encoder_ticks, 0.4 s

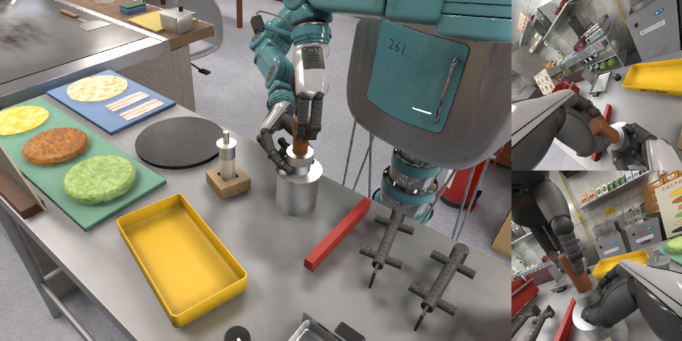R joints 28 40 -53 123 -165 32 -79, 439 -7 100, 5 90 -42, 100 -6 0, 21, tips 16 23 124, 15 72 125, 6 45 62. L joints 109 -3 -100 93 83 -112 152, 440 -2 179, 1 -1 -100, -51 -86 1, 23, tips 15 -27 124, 24 -65 125, 6 -64 124. Torso joints 290. Base. Camera 864 415 544, -48 -62 -62, -79 61 1
2372,2504,1447,3447,176,2416,1147,21,16,23,124,15,72,125,6,45,62,3287,2009,914,3103,2998,775,3780,23,15,-27,124,24,-65,125,6,-64,124,290,0,0,2048

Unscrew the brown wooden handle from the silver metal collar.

2373,2504,1449,3452,176,2421,1148,6,18,46,118,18,50,119,6,45,62,3324,1927,843,2889,3230,759,4008,9,15,-29,124,23,-63,125,6,-63,124,288,0,0,2048
